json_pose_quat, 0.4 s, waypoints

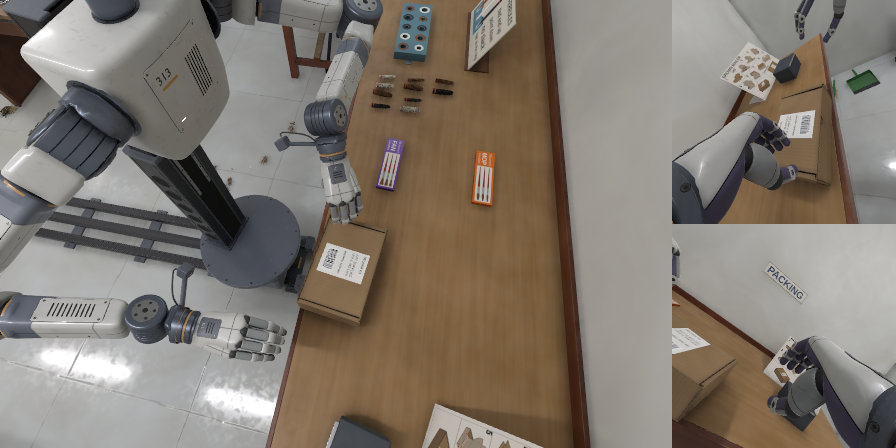R 452 -368 971, 65 15 -74, 72 17 67, 52, tips 15 13 124, 21 80 125, 4 80 125, -13 81 122, -28 83 109. L 467 -52 945, 6 -9 -99, -59 80 -11, 30, tips 15 -24 125, 21 -70 126, 4 -70 126, -12 -70 122, -28 -72 109. Base. Camera 629 -393 1676, -18 38 -90, 93 38 -3
{"right": {"position": [0.452, -0.368, 0.971], "rotation": [0.222, 0.581, 0.730, 0.282], "gripper": 0.052, "thumb": [0.015, 0.013, 0.124], "index": [0.021, 0.080, 0.125], "middle": [0.004, 0.080, 0.125], "ring": [-0.013, 0.081, 0.122], "little": [-0.028, 0.083, 0.109]}, "left": {"position": [0.467, -0.052, 0.945], "rotation": [0.017, -0.309, 0.949, -0.053], "gripper": 0.030, "thumb": [0.015, -0.024, 0.125], "index": [0.021, -0.070, 0.126], "middle": [0.004, -0.070, 0.126], "ring": [-0.012, -0.070, 0.122], "little": [-0.028, -0.072, 0.109]}, "base": [0.000, 0.000, 0.000]}

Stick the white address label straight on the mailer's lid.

{"right": {"thumb": [0.015, 0.014, 0.124], "index": [0.021, 0.081, 0.125], "middle": [0.004, 0.081, 0.125]}, "left": {"position": [0.456, 0.016, 0.964], "rotation": [0.029, -0.324, 0.942, -0.082], "gripper": 0.042, "thumb": [0.015, -0.018, 0.125], "index": [0.021, -0.075, 0.126], "middle": [0.004, -0.075, 0.126], "ring": [-0.012, -0.076, 0.122], "little": [-0.028, -0.078, 0.109]}}
